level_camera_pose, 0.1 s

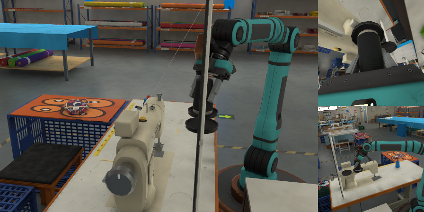R 137 293 923, -37 82 -44, 76 0 -65, 56. Camera 640, 0 33 94, 100 -1 0
R534573481463582456576500435056

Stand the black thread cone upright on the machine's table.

R534573481463582456576500435046
